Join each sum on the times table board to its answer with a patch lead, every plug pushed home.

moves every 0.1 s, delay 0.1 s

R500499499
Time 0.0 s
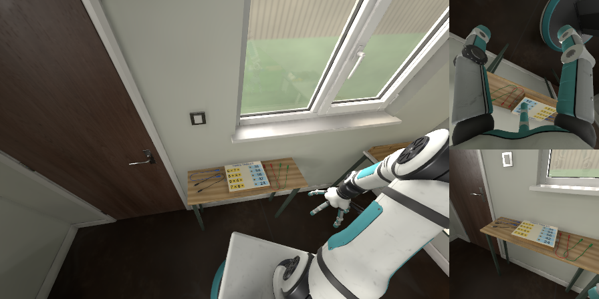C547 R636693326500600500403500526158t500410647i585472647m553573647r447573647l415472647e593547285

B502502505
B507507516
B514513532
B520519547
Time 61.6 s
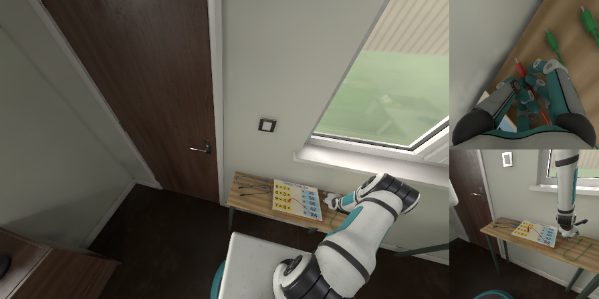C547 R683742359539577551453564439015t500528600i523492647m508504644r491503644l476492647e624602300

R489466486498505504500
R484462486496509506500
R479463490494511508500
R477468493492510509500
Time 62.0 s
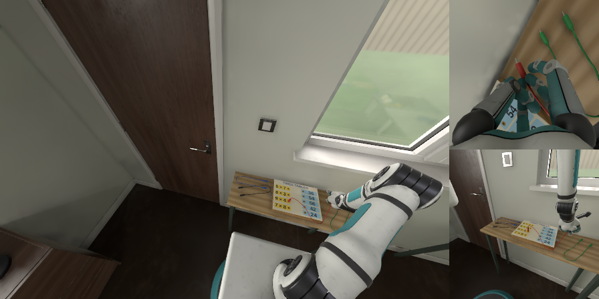C547 R677728353538582543442557442015t500528600i523492647m508504644r491503644l476492647e619584299

R476473496488506509500
R475477499485501509500
R475481502484500509500
R476484504485502509500
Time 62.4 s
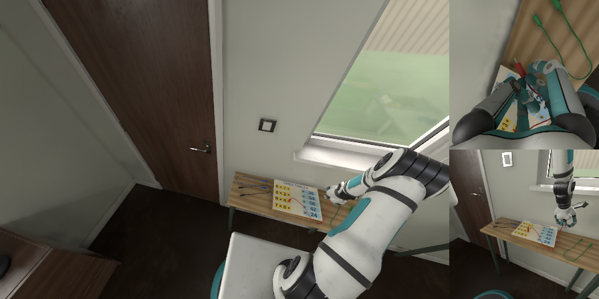C547 R667718352529593524433537436015t500528600i523492647m508504644r491504644l476492647e610573300

R479488505489507510500
R483491505494512511500
R486494505497515511500
R488495505499516511500
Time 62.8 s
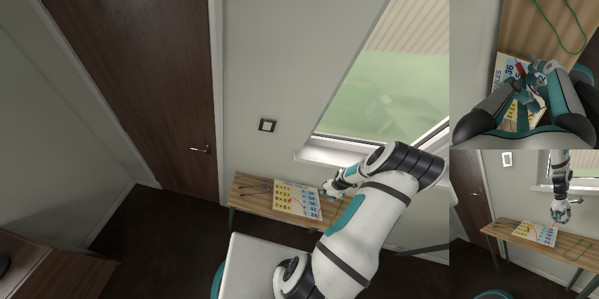C547 R659714354517598510419519445015t500528600i523492647m508504644r491503644l476492647e607571302

R490496504499516511500
R490497504499515511500
R491497504500515511500
R491498504501515512500
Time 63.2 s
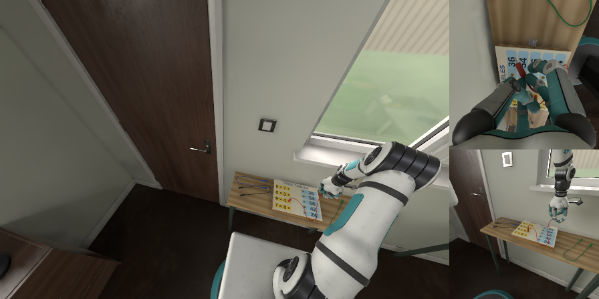C547 R655713356503600507406505465015t500528600i523492647m508504644r492504644l476492647e607573303

R492499504501515513500
R492499505501514513500
R493499505501514513500
R493500504501514513500
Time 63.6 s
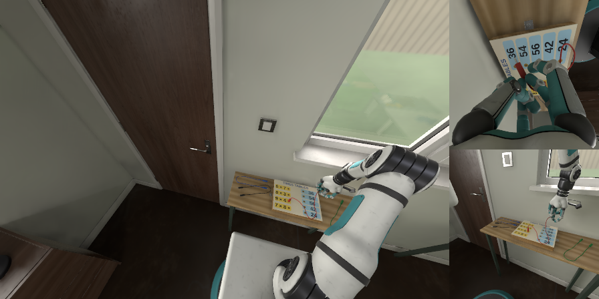C547 R651713359485598510402487487015t500528600i523492647m508504644r492504644l476492647e611577303

R494500504501513513500
R494501505501513513500
R494501505502513514500
R494502504502513515500
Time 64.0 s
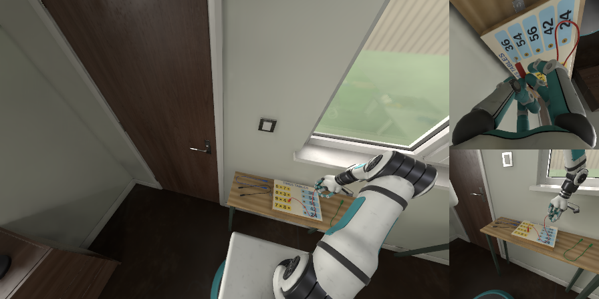C547 R648714361469594516406468506015t500528600i523492647m508504644r492504644l476492647e615582302

R495502505502512515500
R496502505503512514500
R496503505503512515500
R496504505503511515500
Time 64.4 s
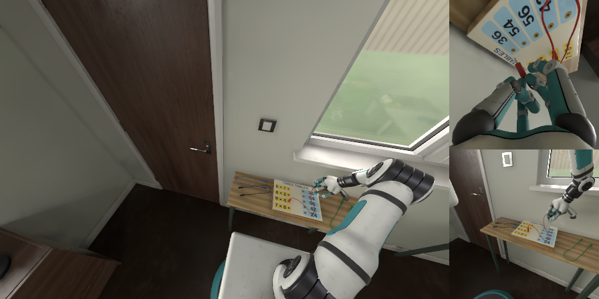C547 R646715364453584526417447520015t500528600i523492647m508504644r492504644l476492647e619590301

R496506505503511515500
R496506506504511515500
R496507506504510516500
R497509506504510515500
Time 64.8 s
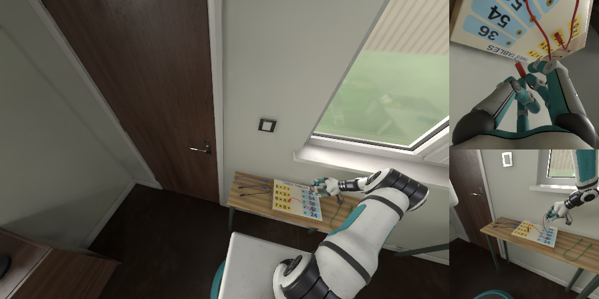C547 R644717367440570538436429529015t500528600i523492647m508504644r492504644l476492647e624601300

R498516507504507512500
R498521508503504508500
R498521506502502503500
R499515503
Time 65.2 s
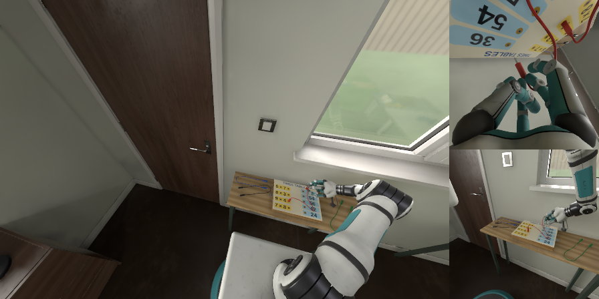C547 R643726371435561545447421530015t500528600i523492647m508504644r492504644l476492647e626614300

R500507501
R499502499
hold
R499499499
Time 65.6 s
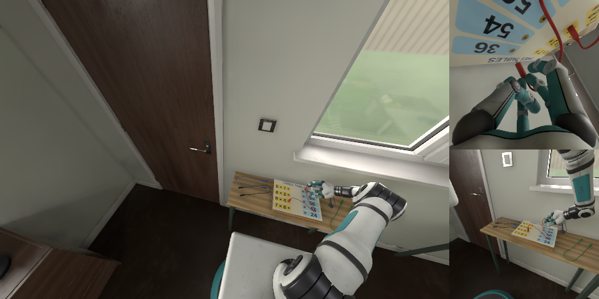C547 R643728371435561546447421530015t500528600i523492647m508504644r492504644l476492647e626617300

hold
hold
R499505500501500503500
R498509500502500505500
R498508500
